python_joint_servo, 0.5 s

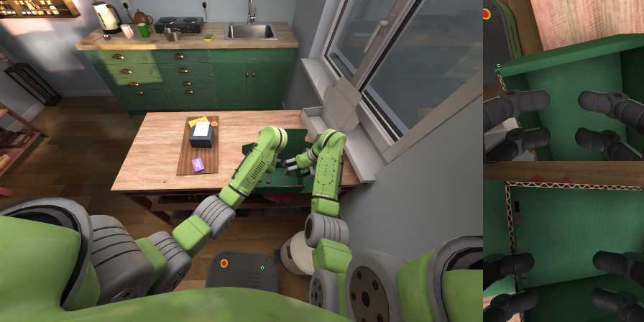R joints 11 -4 54 59 145 140 22, 524 -201 853, 4 30 -95, -17 94 29, 47, tips 18 -31 130, 18 32 130, -18 32 131, -18 -31 130. L joints -33 8 46 60 122 145 -32, 484 -66 873, 3 -2 -100, 99 -12 3, 22, tips 19 19 131, 18 -19 131, -18 -19 131, -18 19 131. Torso joints 688. Base. Camera 101 7 1524, 57 5 -82, 9 -100 0
right.servo_j([0.184, -0.070, 0.943, 1.031, 2.531, 2.443, 0.386])
right.gripper.move(0.047)
right.move_thumb(0.018, -0.031, 0.130)
right.move_index(0.018, 0.032, 0.130)
right.move_middle(-0.018, 0.032, 0.131)
right.move_ring(-0.018, -0.031, 0.130)
left.servo_j([-0.579, 0.141, 0.795, 1.041, 2.126, 2.537, -0.559])
left.gripper.move(0.022)
left.move_thumb(0.019, 0.019, 0.131)
left.move_index(0.018, -0.019, 0.131)
left.move_middle(-0.018, -0.019, 0.131)
left.move_ring(-0.018, 0.019, 0.131)
torso.move(0.688)
base.move(0.000, 0.000, 0.000)

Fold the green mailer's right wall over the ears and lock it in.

right.servo_j([0.196, -0.056, 0.910, 1.014, 2.566, 2.430, 0.388])
right.gripper.move(0.050)
right.move_thumb(0.018, -0.033, 0.132)
right.move_ring(-0.018, -0.039, 0.134)
left.servo_j([-0.576, 0.280, 0.547, 1.038, 2.248, 2.377, -0.201])
torso.move(0.687)
